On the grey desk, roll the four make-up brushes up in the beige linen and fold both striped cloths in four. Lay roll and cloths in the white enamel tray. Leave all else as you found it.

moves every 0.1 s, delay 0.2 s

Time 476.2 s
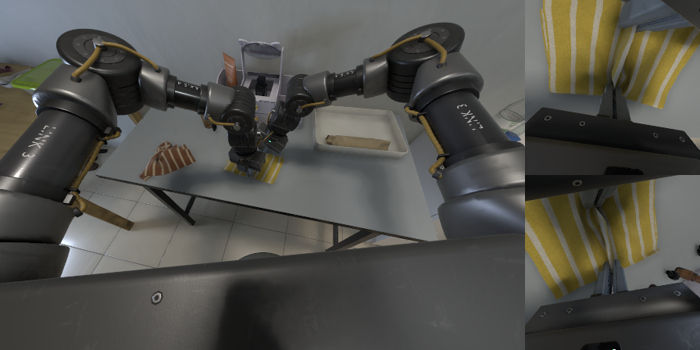C558 R492638361463593510415462537005e568543337 L483639337502600505592500462003e428541325 E495558

R500500500500500500495
R500501500
hold
hold
hold
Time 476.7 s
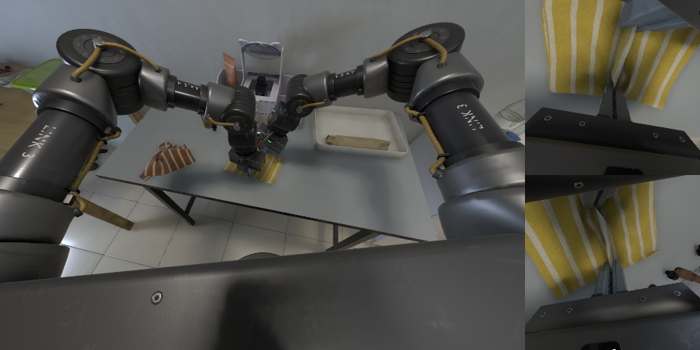C558 R492638361463592510415462537004e569543337 L483639337502600505592500462003e428541325 E495558

R500501500500500499500
hold
hold
hold
R500500501498500495500 L500499501
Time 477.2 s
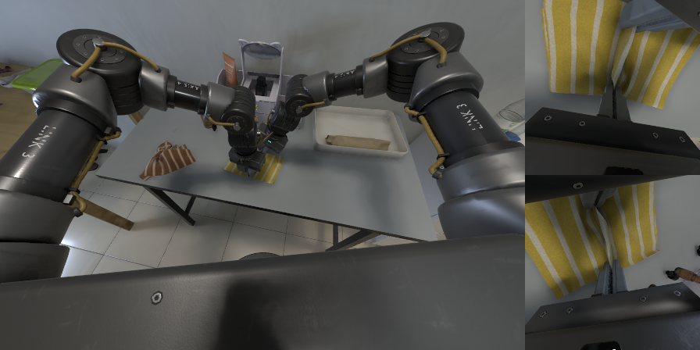C558 R492638361464593510415463537004e568542337 L483639337502600505592500462003e429541325 E495558

R499498501496500490500 L500497501
R498496501495499487500 L500494501
R499495500495499487500 L499493500
R500493499495499488500 L500491500
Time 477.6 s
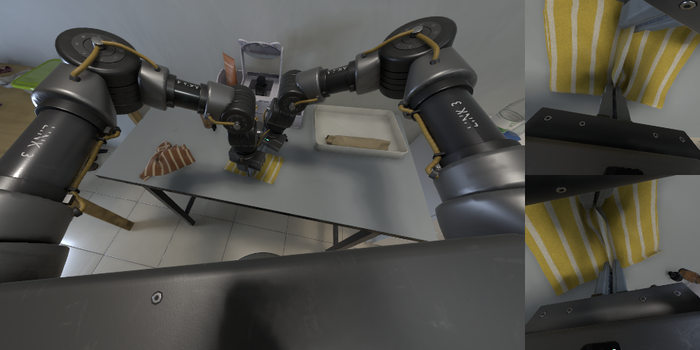C558 R491638361471596507412471538004e563541337 L483639338502600505592500462003e428541325 E495558

R502491499495500488500 L500490499
R502489499496500491500 L500488499500501500500
R501486500498501494500 L500486500
R501483500498501496500 L500482500500501500500
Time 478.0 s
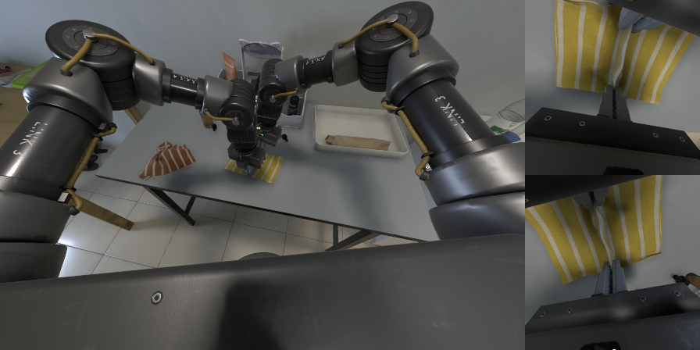C558 R492635361487599500409489539004e551536336 L483635338502600505592500462003e428538324 E495558

R501481499498501497500 L500480500499501501500
R501479499498501497500e492481495 L499478500499502501500
R501478499499501496500e491482495 L498478501
R501478500499501496500e491484495 L498478500
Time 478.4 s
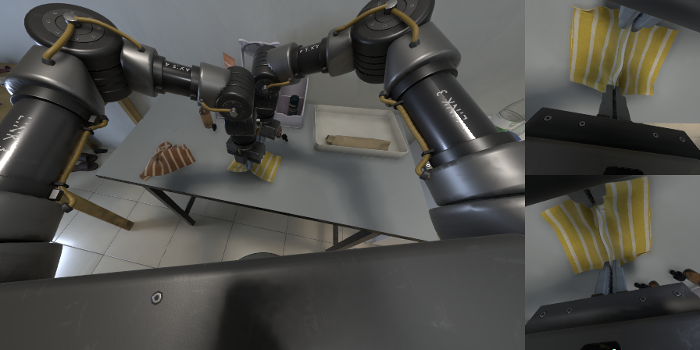C558 R492628361493600497409494540004e546532335 L483628338502600505592500460003e427534324 E495558

R501479499498501496500e493486495 L498479500500502500500
R501480500499505498500e497487496 L499480501500506500500
R502481500500509499500 L498480502500509500500
R504482499500511500500 L498481502500511500500
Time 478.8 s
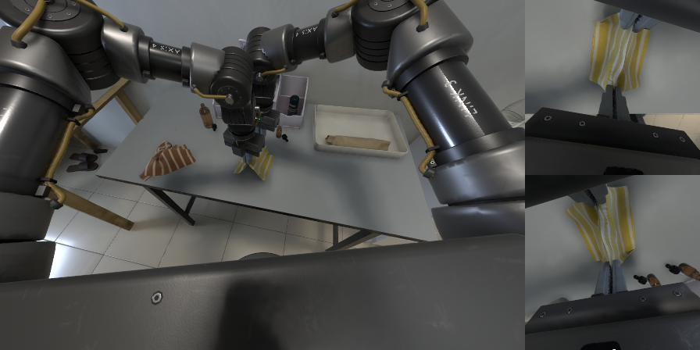C558 R493619361498600495409500542004e543525333 L482619338502600505591500457003e426527323 E495558

R506482498500511500500 L498482503500511500500e496481494
R507482497500512500500 L497483504500511500500e498479493
R507483497499512500500 L497483504500512500500e498481493
R507485497499512500500 L497484504500512500500e497486495
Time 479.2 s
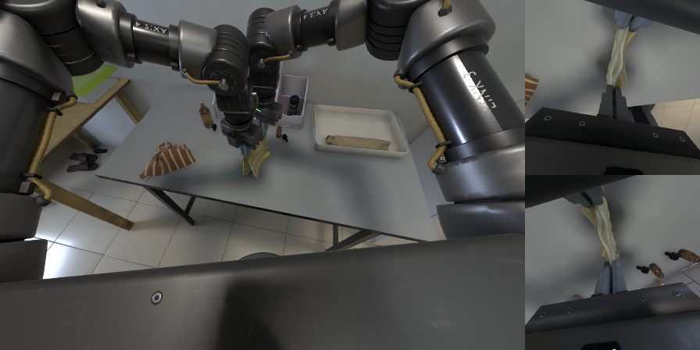C558 R494611360497600496417500555004e546520332 L481611339503600504583500445003e424521321 E495558

R507486497500512500500 L497486505500512500500e497487495
R507487497500513500500 L497488505500513500500e498490496
R506488497500515500500 L498489505500515500500
R507489496500517500500 L499489505500517500500
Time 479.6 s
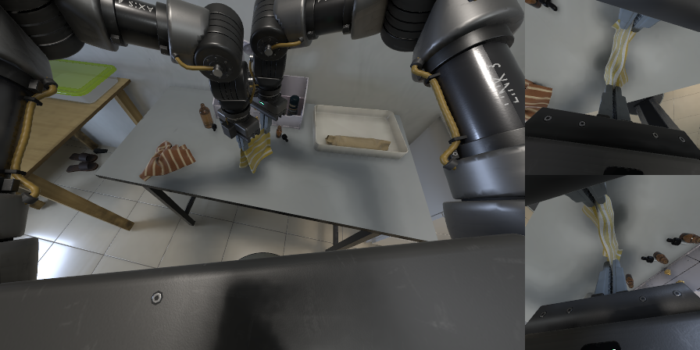C558 R497605359496600496428500569004e551517331 L480605341504600504573500431003e423514318 E495558

R507490495500517500500 L499490506500517500500
R507491494500516500500 L499491507500516500500
R506492494500516500500 L499492507500516500500
R506493493500517500500 L499493507500517500500
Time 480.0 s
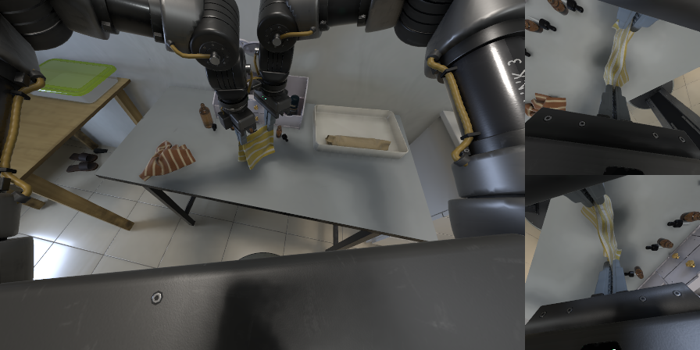C558 R500601357495600497445500584004e555515331 L479601343505600503555500416003e423511317 E495558

R506494494500516500500e509492497 L499494507500516500500
R505496496500510499500 L500496504500510500500
R502498498499504500500 L500498502501504500500
R500500499
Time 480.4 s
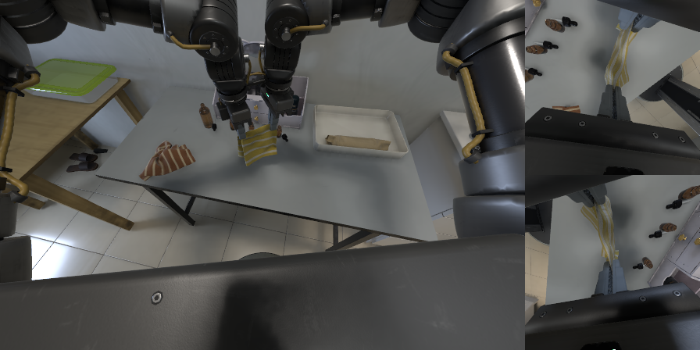C558 R502598355495600499465500594004e560514331 L479598346505600502535500406003e424509316 E495558

R500500500500500500500
hold
hold
hold
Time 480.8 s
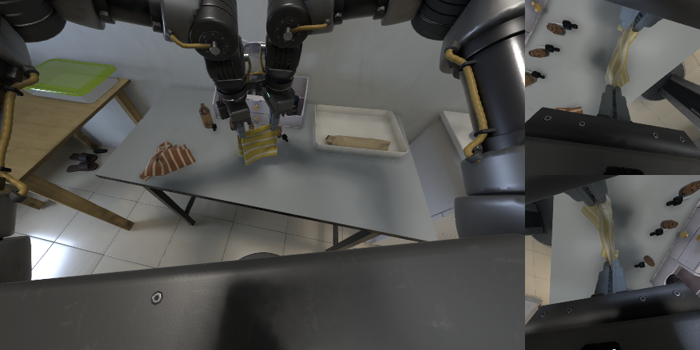C558 R503598354495600498466500594004e560513330 L479598346505600502534500406003e424508315 E495558

hold
hold
hold
hold
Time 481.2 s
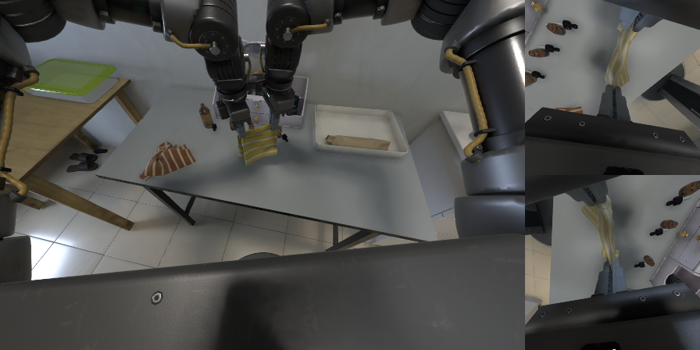C558 R503598355495600498466500594004e560513330 L479598346505600502534500406003e424508316 E495558

hold
hold
hold
hold
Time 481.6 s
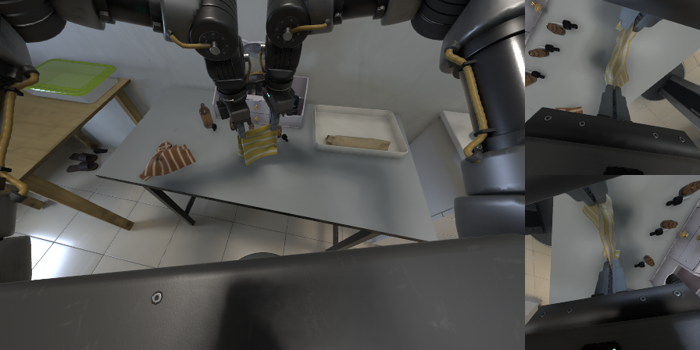C558 R503598355495600498466500594004e560513330 L479598346505600502534500406003e424508316 E495558

R500500500
hold
hold
hold
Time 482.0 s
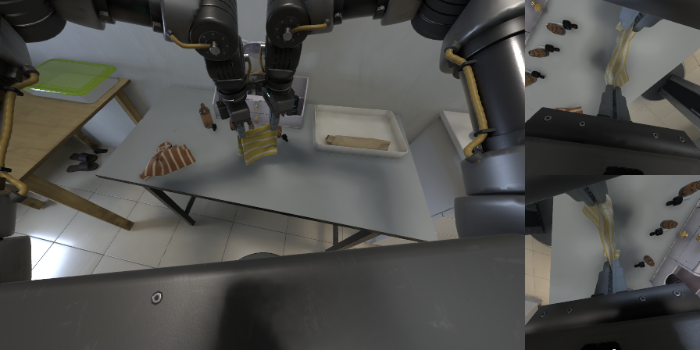C558 R503598355495600498466500594004e560513330 L479598346505600502534500406003e424508316 E495558

hold
hold
B500500497
B500500489
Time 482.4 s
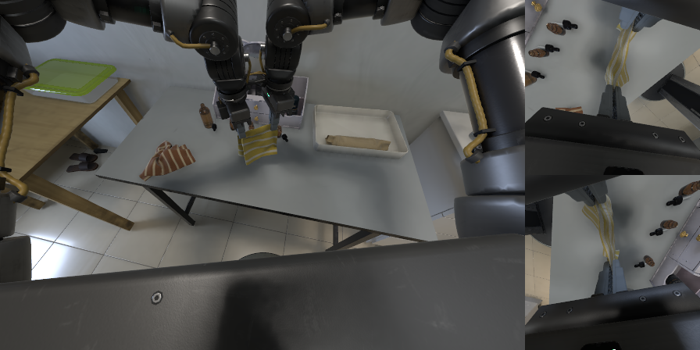C558 R503598355495600498466500594004e560513330 L479598346505600502534500406003e424508316 E495558

B500500477
B500500464
R502500500 L502500500 B500500452
R503500500 B500500443
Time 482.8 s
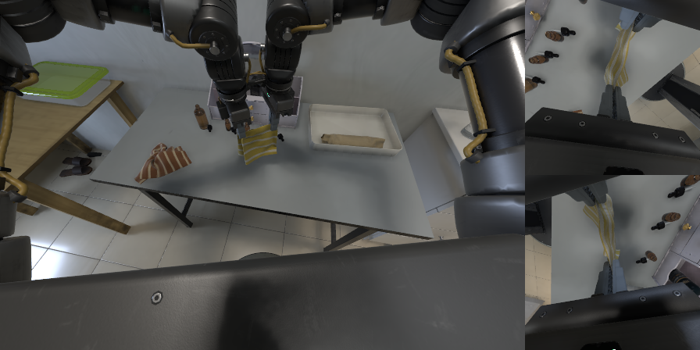C558 R503598355496600498466500594004e559513331 L479598346506600502534500406003e423508315 E495558

R502500499500501500500 L502500499 B500500435
B500500427
L501499499 B500500422
R501500500 L501499500 B500500418
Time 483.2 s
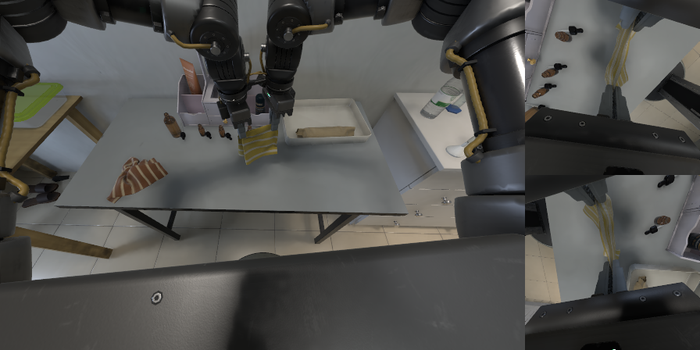C558 R503598354495600498467500594004e558513332 L479598346505600502534500406003e422508314 E495558

L501499500500501500500 B500500418
B500500417
B500500420
R500499499 B501500426
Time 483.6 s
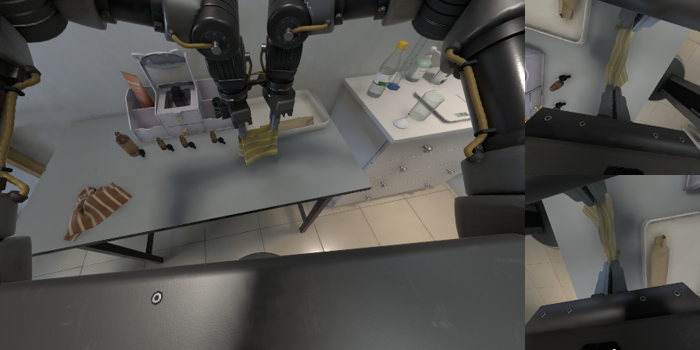C558 R503598355495600498467500594004e557513332 L479598346505600502533500406003e421508313 E495558

B501500432
R499499500 B500500440
B500500450
B500500462
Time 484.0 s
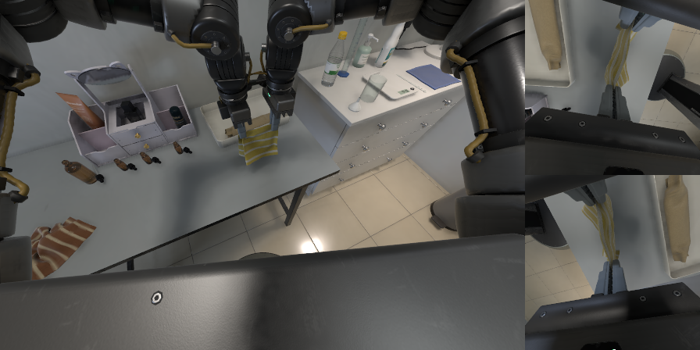C558 R503598354495600498467500594004e558513332 L479598346505600502533500406003e422508314 E495558

L498500499 B500500474
R498500500 B500500486
R497500500 L498500500500499500500 B505500501
B517500519
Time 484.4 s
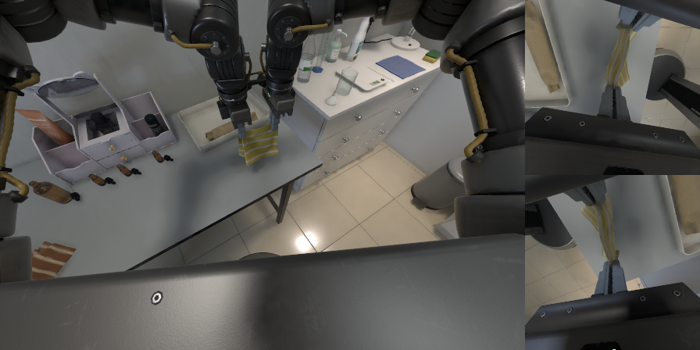C558 R503598355495600498467500594004e560513331 L479598346505600502533500406003e423508315 E495558

B533501538
L497502503 B547502552
R497503505499499500500 L496503505 B555503561
B558503563
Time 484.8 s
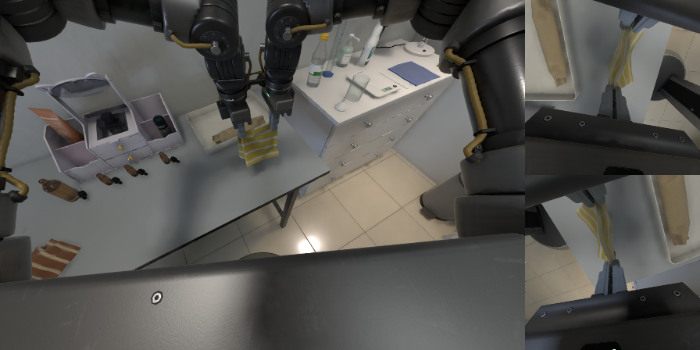C557 R502598355495600499467499594004e562513328 L479597347505600503534501406003e425508316 E495558

R498499499 B554503560
L500499497500500500500 B545502550
B531501536
R502499497 B516501517
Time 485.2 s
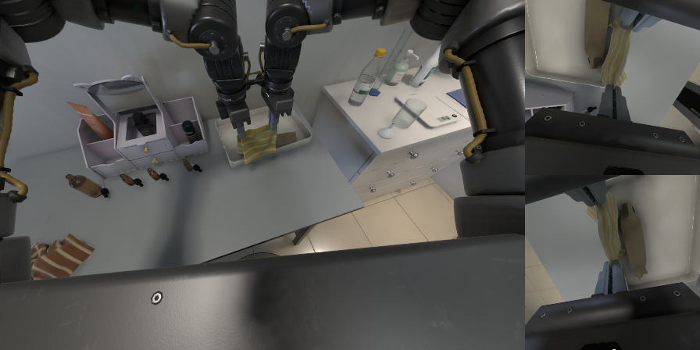C558 R502598354495600498466500594004e562513326 L479598346505600502534500406003e426508314 E495558

R503498497 L503497497
R504497496
hold
hold
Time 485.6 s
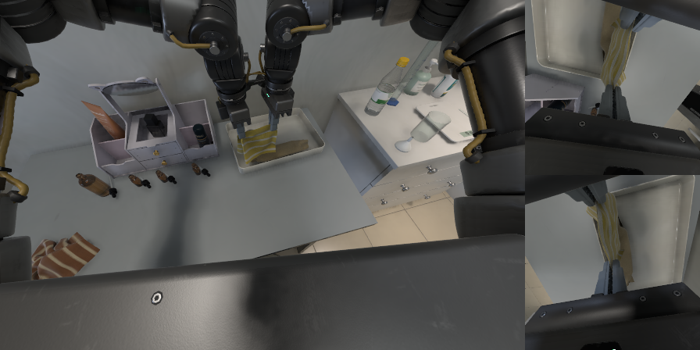C558 R502598354495600498466500594004e560513330 L479598346505600502534500406003e424508315 E495558

hold
R499501501
hold
hold
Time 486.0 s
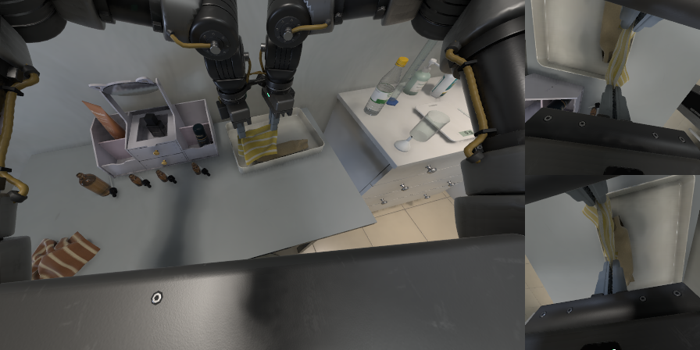C558 R503598354495600498466500594004e561513330 L479598346505600502534500406003e424508315 E495558

hold
hold
B500500500
hold
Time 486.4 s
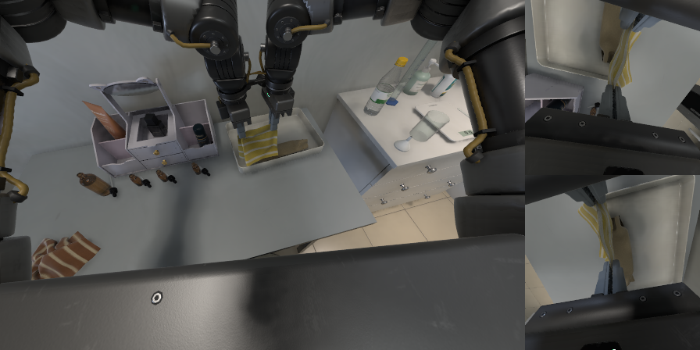C558 R502598355495600498466500594004e560513330 L479598346505600502534500406003e424508316 E495558

hold
hold
hold
hold
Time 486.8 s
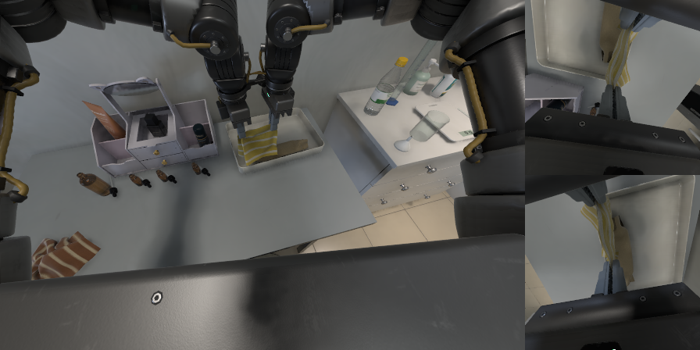C558 R502598355495600498466500594004e560513330 L479598346505600502534500406003e424508316 E495558

hold
hold
hold
hold
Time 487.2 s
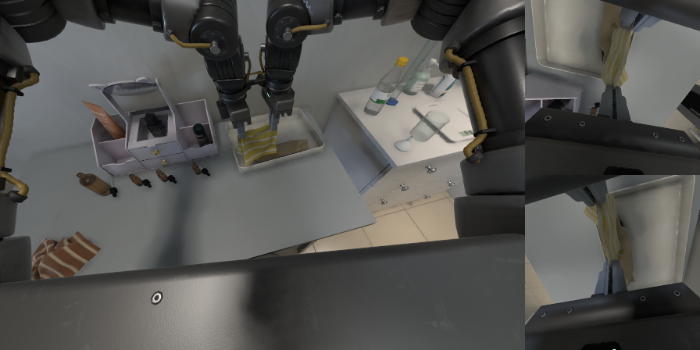C558 R502598355495600498466500594004e560513330 L479598346505600502534500406003e424508316 E495558

hold
hold
hold
hold
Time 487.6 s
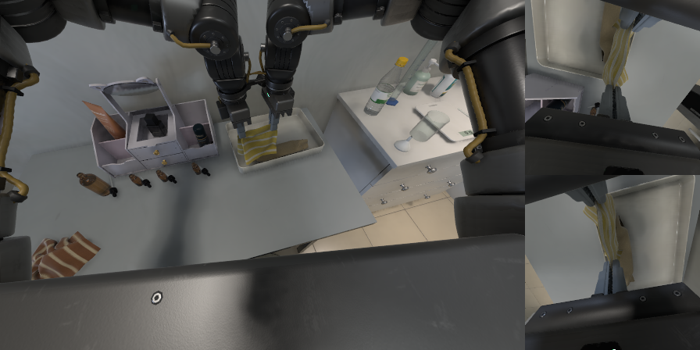C558 R503598355495600498466500594004e560513330 L479598346505600502534500406003e424508316 E495558

hold
hold
hold
hold
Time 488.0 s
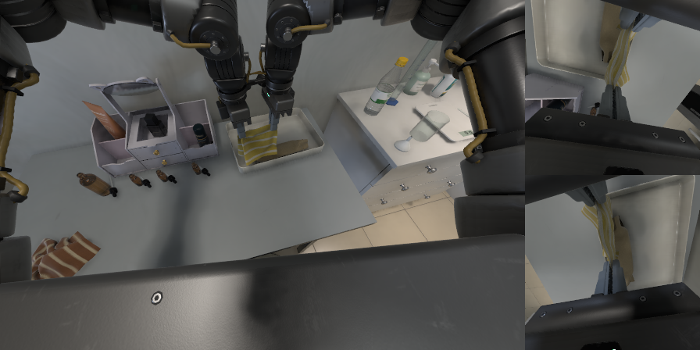C558 R503598355495600498466500594004e560513330 L479598346505600502534500406003e424508316 E495558

hold
hold
hold
hold
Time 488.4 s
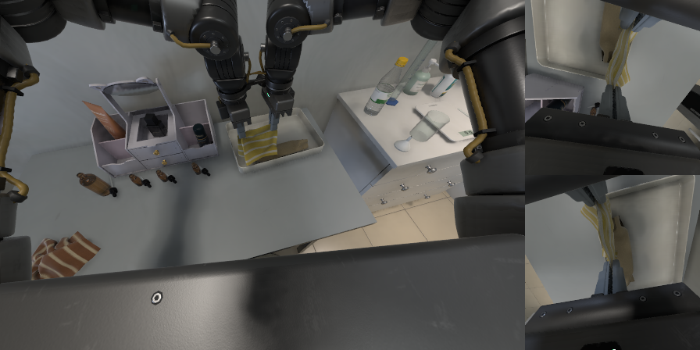C558 R502598355495600498466500594004e560513330 L479598346505600502534500406003e424508316 E495558

hold
hold
hold
hold
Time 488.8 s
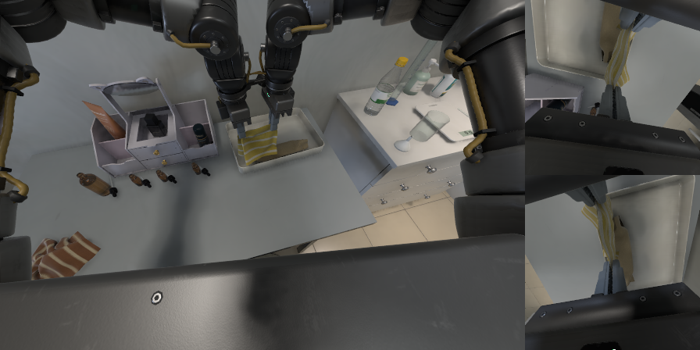C558 R502598355495600498466500594004e560513330 L479598346505600502534500406003e424508316 E495558

hold
hold
R499500513503500501500 L499500513503500501500
R498500526506501502500 L498500527505500502500
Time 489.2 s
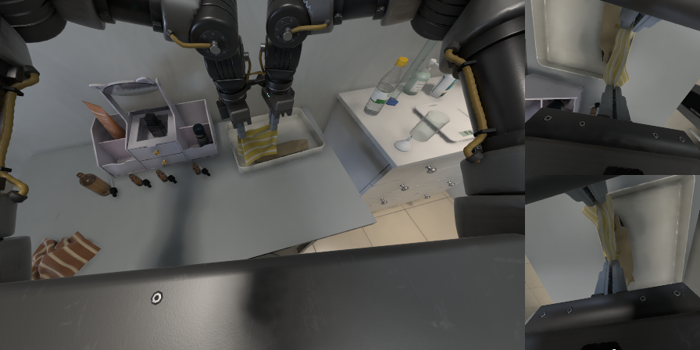C558 R502598355495600498466500594004e560513330 L479598346505600502534500406003e424508316 E495558

R498500534507501502500 L498500534507500503500
R498501533507501502500 L498501534508501503500
R498501531507501502500 L497500532508501502500
R497500529508502503500 L496500530507500502500
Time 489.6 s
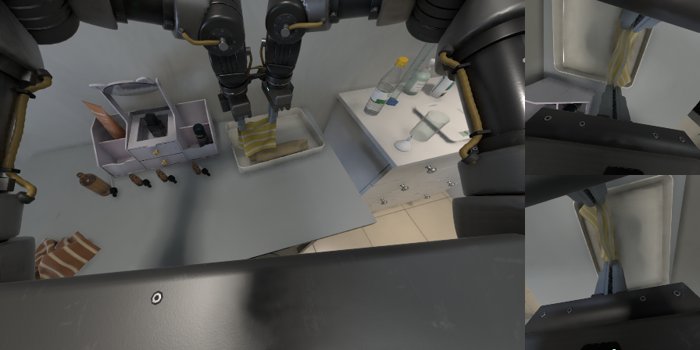C558 R502598365493600505467493594004e559514331 L478598356502600509533507406003e427509316 E495558

R496499528508502503500 L496500529507500502500
R496500527507501502500 L496501527508500503500e511504498
R496501526507500502500 L496501526507500502500
R496501524506500502500 L496501524506500502500
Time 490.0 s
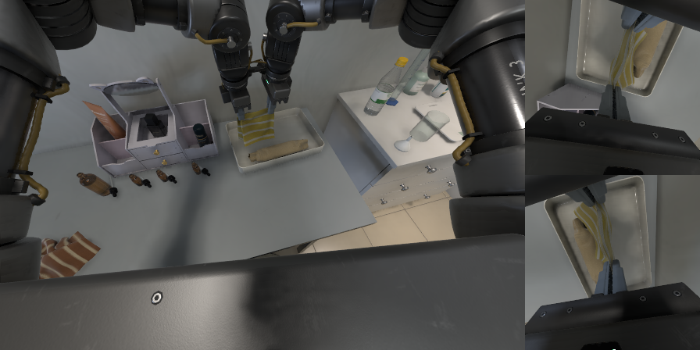C558 R500598377489598515470482594004e558516331 L477598369500598518533517407003e432511317 E495558

R495500523506501502500 L495501524506500502500
R495503522505501502500 L496503523506500502500
R495503522505500502500 L495503522505500501500
R495503522506500502500e492504501 L496504521505500501500
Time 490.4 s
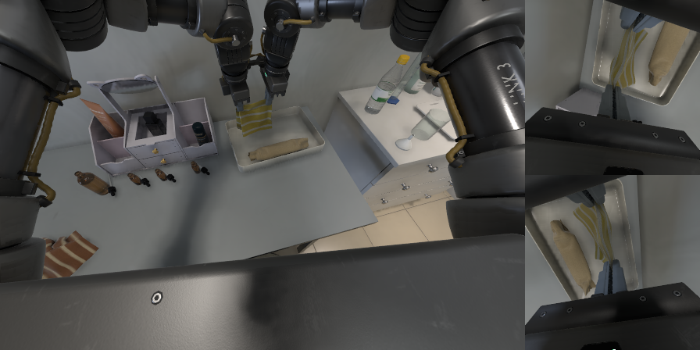C558 R499597386487596523471474592004e555517332 L475597379496596527532526409003e436511317 E495558

R495504521506500501500 L495504521506500502500
R495504520506500501500 L495504520506499502500
R495505519505501502500 L495504519505499502500e503513504
R495506518505501502500 L495506518505500502500
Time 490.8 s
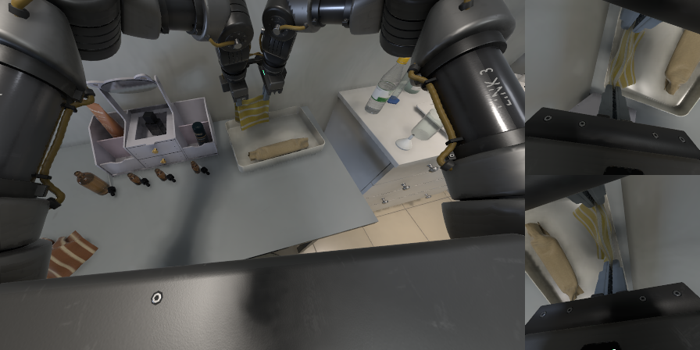C558 R497598395485594530471467590004e551519332 L473599387494594533531533411003e438515318 E495558

R494506517506500502500 L495506517505500502500
R494505515505500502500 L495505515505500502500
R497503509504500501500 L497502509504500501500
hold
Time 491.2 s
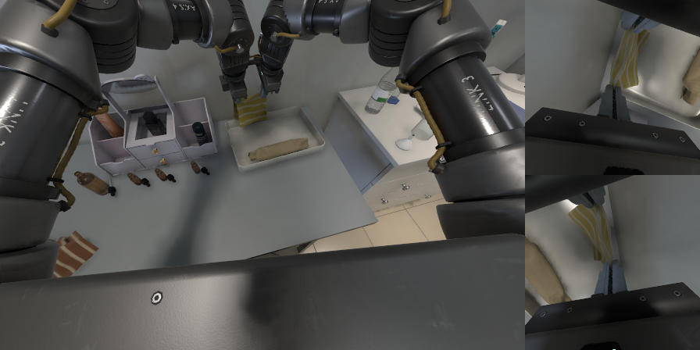C558 R494601402483591537473460587004e549523333 L471601394492592539531540414003e440520320 E495558

hold
hold
L500500500
hold
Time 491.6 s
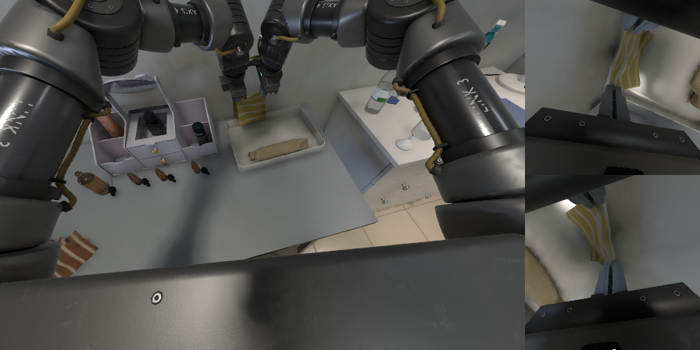C558 R494602404482590539473458586004e548525334 L470602396491590542530542415003e440521320 E495558

hold
hold
hold
hold
